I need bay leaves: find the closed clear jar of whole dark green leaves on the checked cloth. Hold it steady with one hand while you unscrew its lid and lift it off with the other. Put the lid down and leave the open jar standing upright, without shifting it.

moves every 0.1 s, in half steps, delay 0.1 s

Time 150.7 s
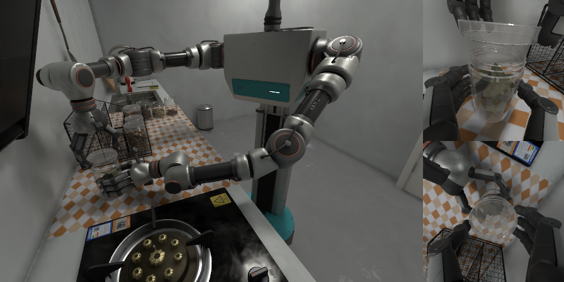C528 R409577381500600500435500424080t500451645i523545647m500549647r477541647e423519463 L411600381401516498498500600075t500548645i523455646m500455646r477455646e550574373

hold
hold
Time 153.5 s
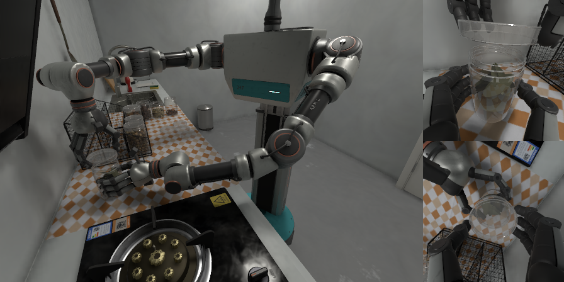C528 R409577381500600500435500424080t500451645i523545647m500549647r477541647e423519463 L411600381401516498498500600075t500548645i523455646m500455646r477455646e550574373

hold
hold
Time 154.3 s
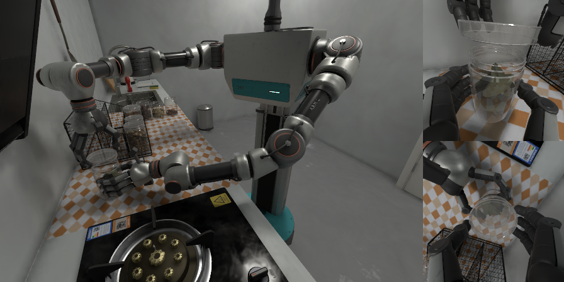C528 R409577381500600500435500424080t500451645i523545647m500549647r477541647e423519463 L411600381401516498498500600075t500548645i523455646m500455646r477455646e550574373

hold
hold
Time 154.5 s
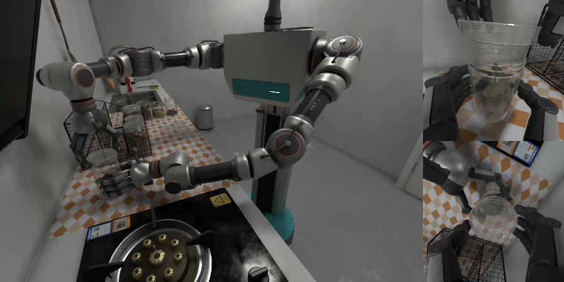C528 R409577381500600500435500424080t500451645i523545647m500549647r477541647e423519463 L411600381401516498498500600075t500548645i523455646m500455646r477455646e550574373

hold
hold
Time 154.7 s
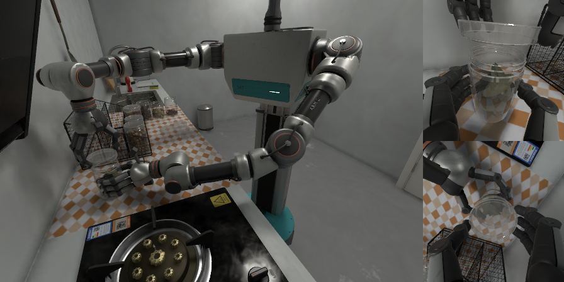C528 R409577381500600500435500424080t500451645i523545647m500549647r477541647e423519463 L411600381401516498498500600075t500548645i523455646m500455646r477455646e550574373

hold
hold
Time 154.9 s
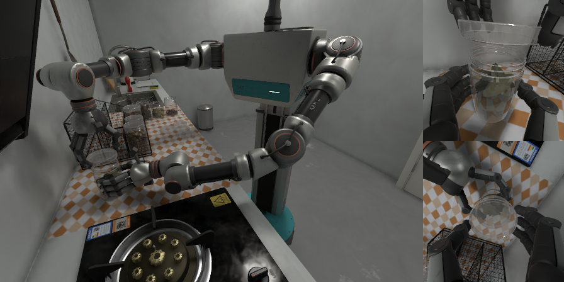C528 R409577381500600500435500424080t500451645i523545647m500549647r477541647e423519463 L411600381401516498498500600075t500548645i523455646m500455646r477455646e550574373

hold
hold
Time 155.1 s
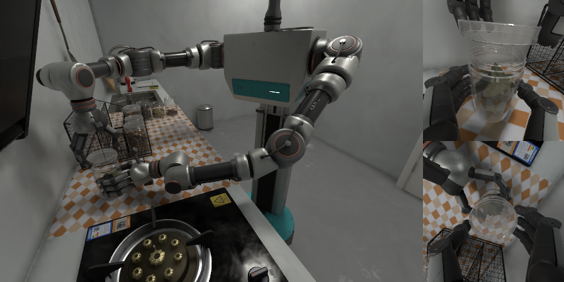C528 R409577381500600500435500424080t500451645i523545647m500549647r477541647e423519463 L411600381401516498498500600075t500548645i523455646m500455646r477455646e550574373

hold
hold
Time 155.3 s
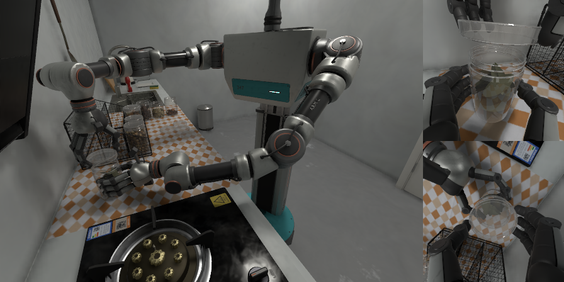C528 R409577381500600500435500424080t500451645i523545647m500549647r477541647e423519463 L411600381401516498498500600075t500548645i523455646m500455646r477455646e550574373

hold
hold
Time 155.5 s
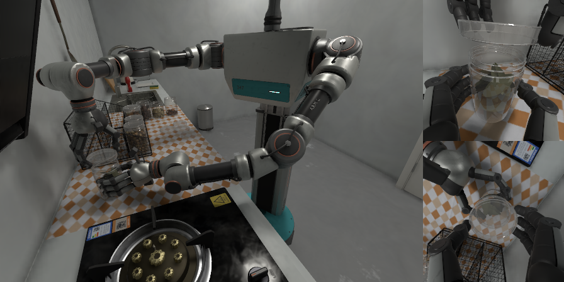C528 R409577381500600500435500424080t500451645i523545647m500549647r477541647e423519463 L411600381401516498498500600075t500548645i523455646m500455646r477455646e550574373

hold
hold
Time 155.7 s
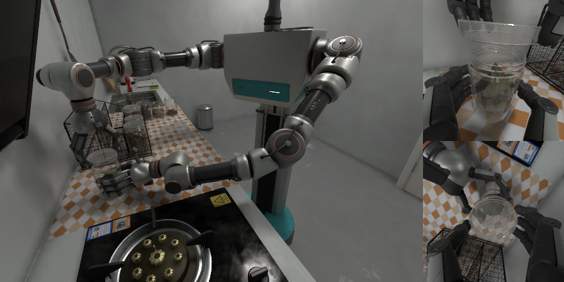C528 R409577381500600500435500424080t500451645i523545647m500549647r477541647e423519463 L411600381401516498498500600075t500548645i523455646m500455646r477455646e550574373

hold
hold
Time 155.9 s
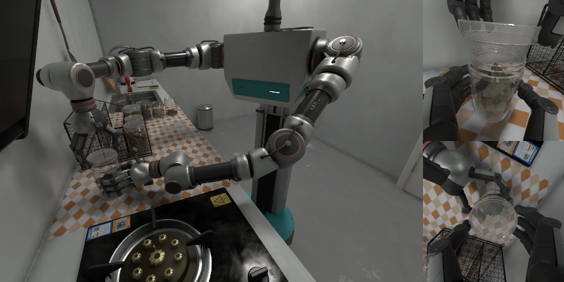C528 R409577381500600500435500424080t500451645i523545647m500549647r477541647e423519463 L411600381401516498498500600075t500548645i523455646m500455646r477455646e550574373

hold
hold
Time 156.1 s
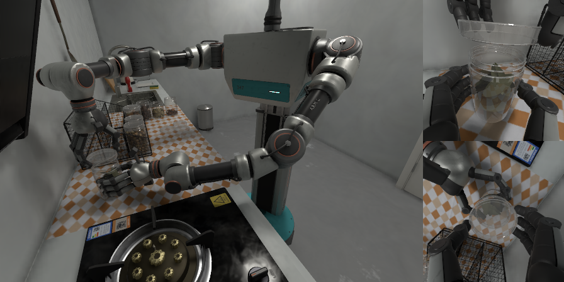C528 R409577381500600500435500424080t500451645i523545647m500549647r477541647e423519463 L411600381401516498498500600075t500548645i523455646m500455646r477455646e550574373

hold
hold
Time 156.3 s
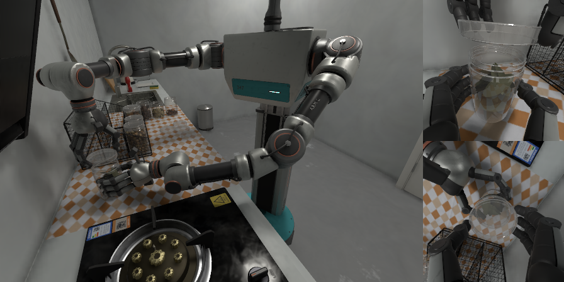C528 R409577381500600500435500424080t500451645i523545647m500549647r477541647e423519463 L411600381401516498498500600075t500548645i523455646m500455646r477455646e550574373

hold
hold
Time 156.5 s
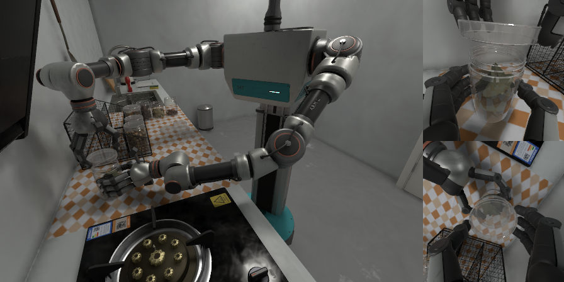C528 R409577381500600500435500424080t500451645i523545647m500549647r477541647e423519463 L411600381401516498498500600075t500548645i523455646m500455646r477455646e550574373

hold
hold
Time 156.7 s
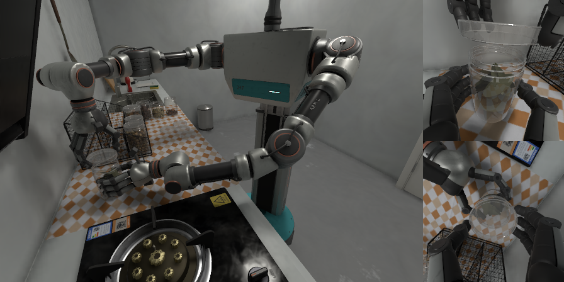C528 R409577381500600500435500424080t500451645i523545647m500549647r477541647e423519463 L411600381401516498498500600075t500548645i523455646m500455646r477455646e550574373

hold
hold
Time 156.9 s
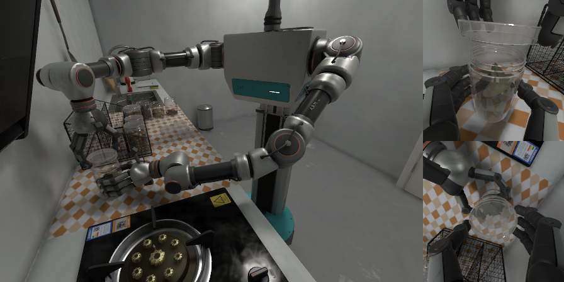C528 R409577381500600500435500424080t500451645i523545647m500549647r477541647e423519463 L411600381401516498498500600075t500548645i523455646m500455646r477455646e550574373

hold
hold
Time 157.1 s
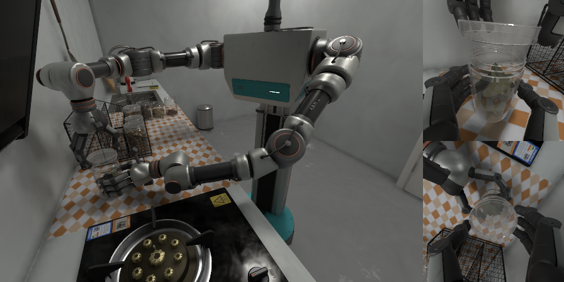C528 R409577381500600500435500424080t500451645i523545647m500549647r477541647e423519463 L411600381401516498498500600075t500548645i523455646m500455646r477455646e550574373

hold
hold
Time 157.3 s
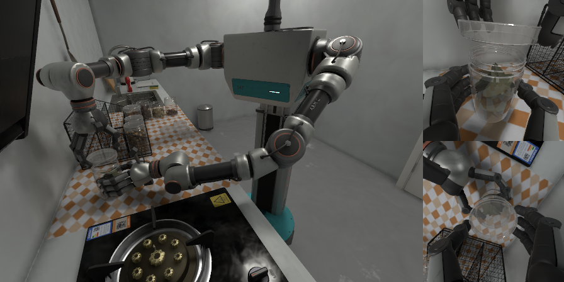C528 R409577381500600500435500424080t500451645i523545647m500549647r477541647e423519463 L411600381401516498498500600075t500548645i523455646m500455646r477455646e550574373

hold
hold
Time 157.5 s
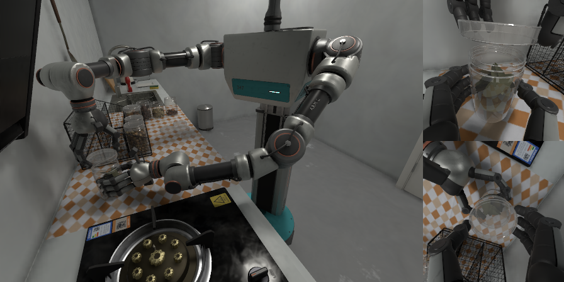C528 R409577381500600500435500424080t500451645i523545647m500549647r477541647e423519463 L411600381401516498498500600075t500548645i523455646m500455646r477455646e550574373

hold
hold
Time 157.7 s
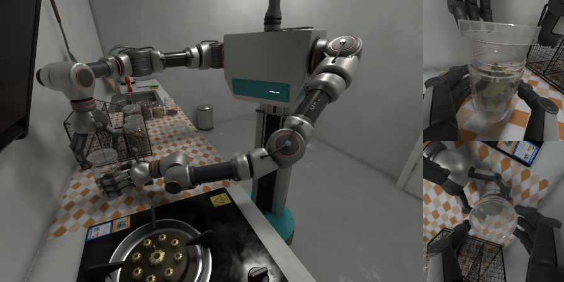C528 R409577381500600500435500424080t500451645i523545647m500549647r477541647e423519463 L411600381401516498498500600075t500548645i523455646m500455646r477455646e550574373

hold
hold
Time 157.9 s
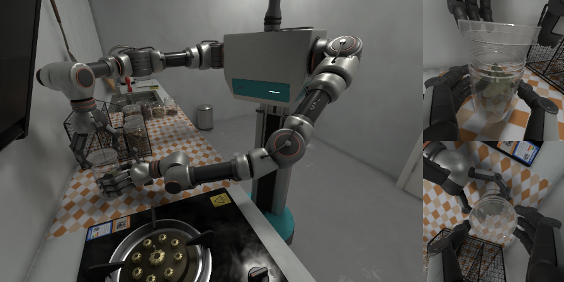C528 R409577381500600500435500424080t500451645i523545647m500549647r477541647e423519463 L411600381401516498498500600075t500548645i523455646m500455646r477455646e550574373

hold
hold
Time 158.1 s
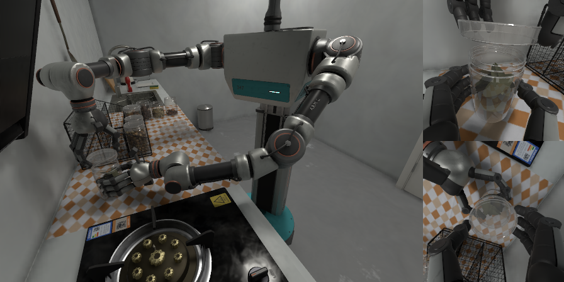C528 R409577381500600500435500424080t500451645i523545647m500549647r477541647e423519463 L411600381401516498498500600075t500548645i523455646m500455646r477455646e550574373

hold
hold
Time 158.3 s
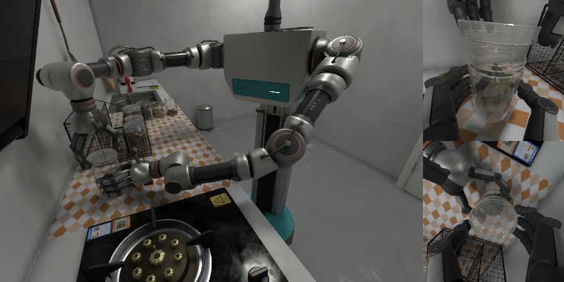C528 R409577381500600500435500424080t500451645i523545647m500549647r477541647e423519463 L411600381401516498498500600075t500548645i523455646m500455646r477455646e550574373

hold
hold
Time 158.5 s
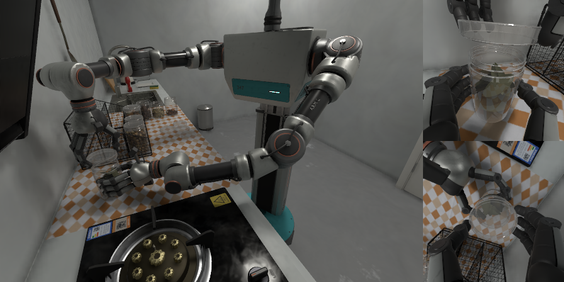C528 R409577381500600500435500424080t500451645i523545647m500549647r477541647e423519463 L411600381401516498498500600075t500548645i523455646m500455646r477455646e550574373

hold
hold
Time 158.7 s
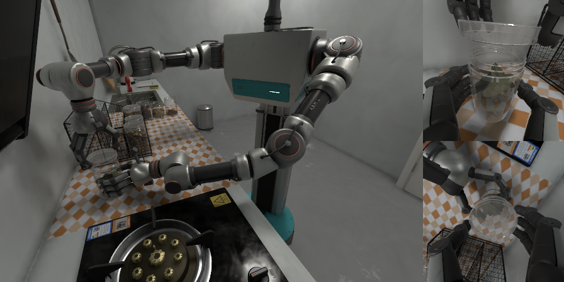C528 R409577381500600500435500424080t500451645i523545647m500549647r477541647e423519463 L411600381401516498498500600075t500548645i523455646m500455646r477455646e550574373

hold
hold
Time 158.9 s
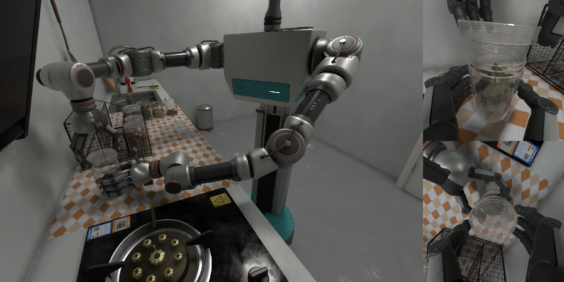C528 R409577381500600500435500424080t500451645i523545647m500549647r477541647e423519463 L411600381401516498498500600075t500548645i523455646m500455646r477455646e550574373

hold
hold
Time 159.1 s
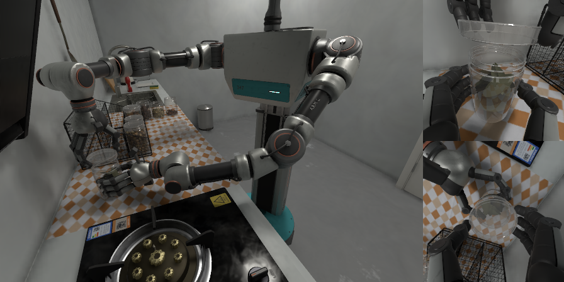C528 R409577381500600500435500424080t500451645i523545647m500549647r477541647e423519463 L411600381401516498498500600075t500548645i523455646m500455646r477455646e550574373

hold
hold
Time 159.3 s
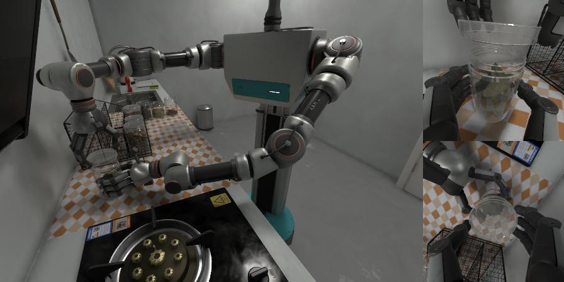C528 R409577381500600500435500424080t500451645i523545647m500549647r477541647e423519463 L411600381401516498498500600075t500548645i523455646m500455646r477455646e550574373

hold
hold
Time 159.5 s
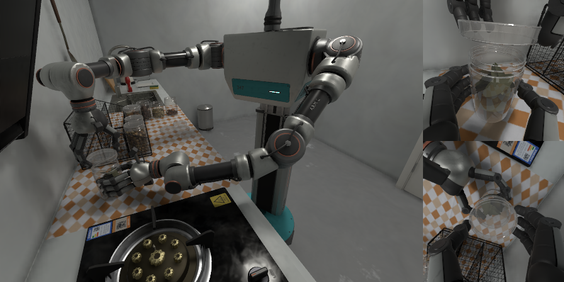C528 R409577381500600500435500424080t500451645i523545647m500549647r477541647e423519463 L411600381401516498498500600075t500548645i523455646m500455646r477455646e550574373

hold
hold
